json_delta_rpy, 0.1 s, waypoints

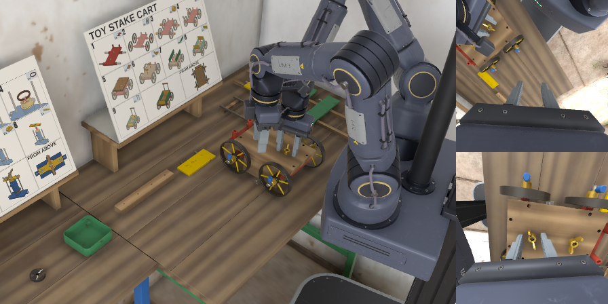R 328 -22 904, 0 0 -100, 100 1 0, 36. L 336 179 1066, 1 0 -100, -59 81 0, 38. Base. Camera -66 1248 1967, 32 -70 -64, -89 -45 6

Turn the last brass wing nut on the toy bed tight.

{"right": {"position": {"x": 0.1, "y": -0.2, "z": -0.2}, "grip": 0.00}, "left": {"position": {"x": 0.1, "y": 0.3, "z": 0.4}, "rotation": {"roll": 0.0, "pitch": -0.1, "yaw": 0.2}}, "base": {"forward": 0.0, "left": -0.1, "turn_left": 0.0}}
